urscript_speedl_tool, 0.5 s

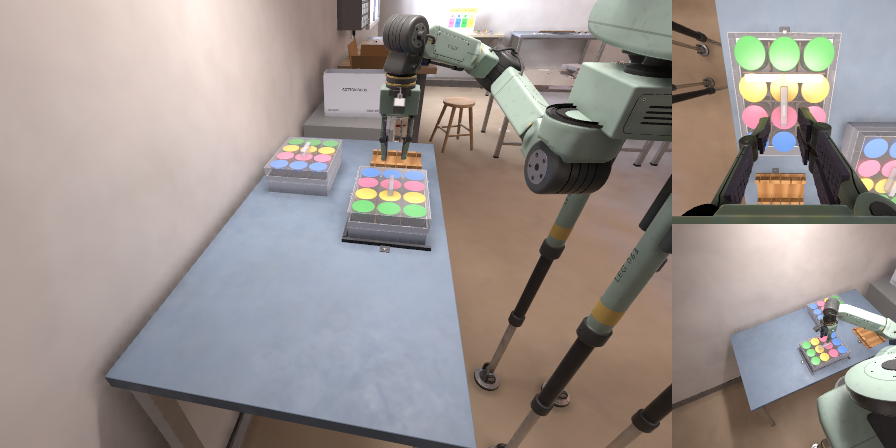R 138 317 750, 0 100 0, -98 0 18, 34. Base. Camera 506, -1 58 82, 100 1 0

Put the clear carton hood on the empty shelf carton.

speedl(in_tool([0.000, 0.000, -0.008, 0.00, 0.00, 0.00]), a=5)
rq_move(182)
set_base([0.000, 0.000, 0.000])
